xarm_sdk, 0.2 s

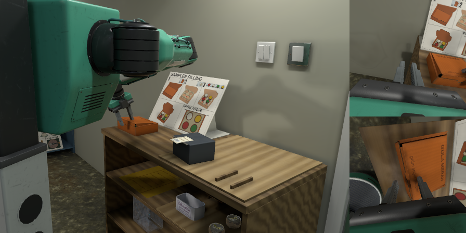R 592 92 862, 31 -17 -94, 83 -44 35, 46. L 666 271 890, 84 -43 -32, -45 -89 1, 16. Base. Camera -554 -598 1216, 90 35 -24, 37 -93 3
right.set_servo_cartesian([592.4, 92.1, 862.0, 159.5, 0.1, 61.8])
right.set_gripper_position(358)
left.set_servo_cartesian([665.5, 270.6, 889.6, 178.6, -71.5, -25.7])
left.set_gripper_position(124)
base.move(0.0, 0.0, 0.0)

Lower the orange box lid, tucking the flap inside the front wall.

right.set_servo_cartesian([587.1, 94.0, 860.0, 159.8, 0.0, 61.9])
left.set_servo_cartesian([664.3, 270.7, 890.2, 178.7, -71.5, -25.8])
base.move(-0.3, 0.0, 0.0)
